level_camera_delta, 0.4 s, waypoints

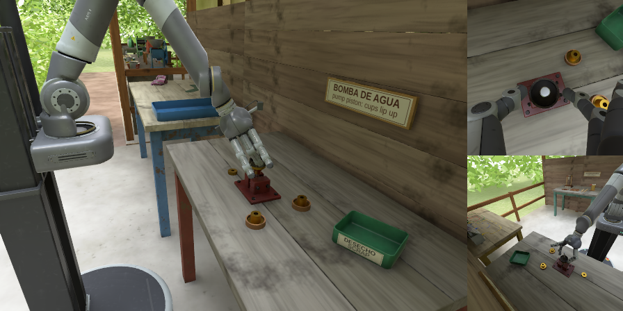R 80 378 870, 53 85 2, 5 0 -100, 64, tips 0 -45 176, 30 123 159, 0 42 178, -30 125 157. Camera 1334, 0 40 92, 100 -1 0

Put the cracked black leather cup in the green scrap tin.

R500508500500500500501t500500500i500503497m500500500r500500500
